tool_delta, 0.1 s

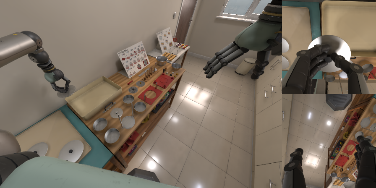R 311 205 286, 0 100 0, -98 0 18, 126, tips 0 -75 145, 23 74 147, 0 74 147, -23 74 147. L -522 484 491, 1 100 0, 66 0 75, 7, tips 0 13 144, 23 -7 144, 0 -12 147, -23 -9 146. Base. Camera 754, 0 74 67, 100 0 0

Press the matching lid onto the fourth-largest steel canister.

R500499500500500500500t500500500i500500500m500500500r500500500 L500500500500500500493t500494498i500501500m500506498r500504498 B500500503
